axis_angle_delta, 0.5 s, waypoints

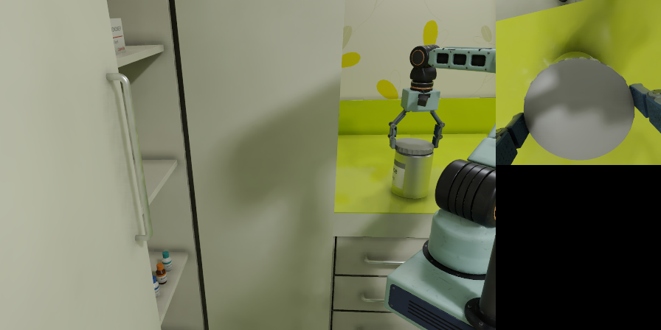R 370 -413 1123, 1 0 -100, 67 74 0, 122. Camera -214 743 1559, 72 -58 -38, -64 -77 -4

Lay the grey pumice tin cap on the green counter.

position: 11.3 9.6 0.2; rotation: 0.01 0.00 -1.00 20.8; gripper: 11.3
